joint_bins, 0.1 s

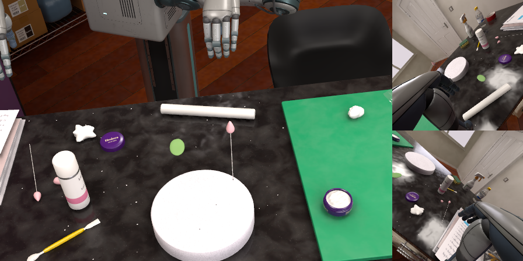R joints 151 9 42 67 -10 -69 26, 599 0 1089, 0 0 -100, 89 46 0, 93, tips 15 -10 122, 21 103 119, 4 105 123, -13 105 119, -28 101 98. L joints 145 85 85 102 38 134 157, 421 429 1087, 0 1 -100, -98 -22 0, 66, tips 15 -6 122, 21 -87 123, 4 -87 123, -12 -88 120, -28 -89 104. Torso joints 626. Camera 1374 834 1834, -64 -32 -70, -37 93 -9

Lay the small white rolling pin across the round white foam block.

128 128 128 128 128 128 128 255 128 128 128 128 128 128 128 128 128 128 128 128 128 128 128 122 132 123 133 142 111 132 158 128 121 128 128 131 129 128 130 128 128 128 128 128 128 128 128
